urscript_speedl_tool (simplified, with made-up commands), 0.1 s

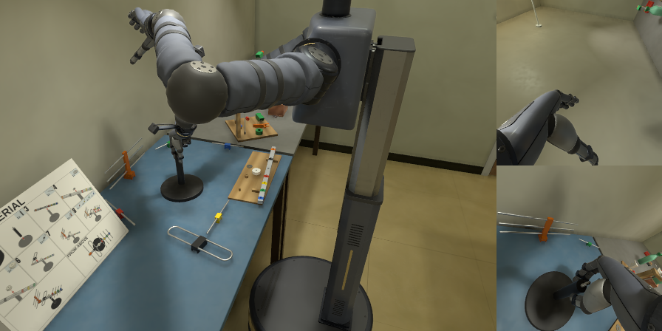R -242 652 1048, 0 100 -1, -44 1 90, 18, tips 15 29 125, 24 64 126, 6 61 125, -10 41 57, -22 42 51. L -299 247 976, -71 61 35, -2 48 -88, 96, tips 15 12 123, 21 -106 124, 4 -106 125, -13 -107 122, -28 -104 102. Camera 792, 0 55 84, 100 0 0

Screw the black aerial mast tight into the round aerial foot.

right: speedl(in_tool([0.000, 0.001, -0.004, 0.00, 0.05, 0.06]), a=5)
right: rq_move(195)
right: set_thumb([0.002, -0.019, 0.002])
right: set_index([0.002, 0.018, 0.001])
right: set_middle([0.000, 0.019, 0.002])
right: set_ring([0.000, 0.000, 0.000])
right: set_little([0.000, 0.000, 0.000])
left: speedl(in_tool([0.000, 0.000, 0.000, 0.00, 0.00, 0.00]), a=5)
left: rq_move(0)
left: set_thumb([0.000, 0.000, 0.000])
left: set_index([0.000, 0.000, 0.000])
left: set_middle([0.000, 0.000, 0.000])
left: set_ring([0.000, 0.000, 0.000])
left: set_little([0.000, 0.000, 0.000])
